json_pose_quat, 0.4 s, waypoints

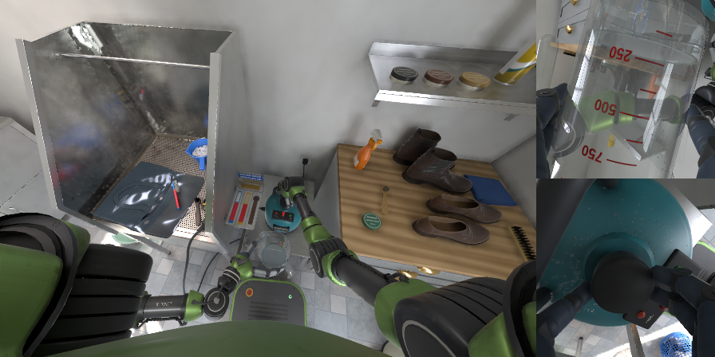R 584 -48 741, -13 -7 -99, -82 -56 15, 52, tips 0 -39 145, 12 32 146, -12 30 146. L 258 6 949, 49 -85 -20, 84 52 -17, 113, tips 0 67 147, 12 -60 149, -12 -67 148. Base. Head 5 55. Camera 105 7 1650, 57 5 -82, 9 -100 0
{"right": {"position": [0.584, -0.048, 0.741], "rotation": [0.064, 0.881, -0.467, -0.042], "gripper": 0.052, "thumb": [0.000, -0.039, 0.145], "index": [0.012, 0.032, 0.146], "middle": [-0.012, 0.030, 0.146]}, "left": {"position": [0.258, 0.006, 0.949], "rotation": [0.517, 0.329, 0.702, -0.363], "gripper": 0.113, "thumb": [0.000, 0.067, 0.147], "index": [0.012, -0.060, 0.149], "middle": [-0.012, -0.067, 0.148]}, "base": [0.000, 0.000, 0.000], "head": [0.086, 0.960]}

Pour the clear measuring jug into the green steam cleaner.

{"right": {"position": [0.584, -0.047, 0.742], "rotation": [0.067, 0.883, -0.464, -0.036], "gripper": 0.062, "thumb": [0.000, -0.044, 0.145], "index": [0.012, 0.038, 0.146], "middle": [-0.012, 0.037, 0.146]}, "left": {"position": [0.257, 0.007, 0.950], "rotation": [0.518, 0.328, 0.701, -0.364], "gripper": 0.098, "thumb": [0.000, 0.043, 0.152], "index": [0.012, -0.030, 0.150], "middle": [-0.012, -0.056, 0.151]}, "head": [0.084, 0.960]}
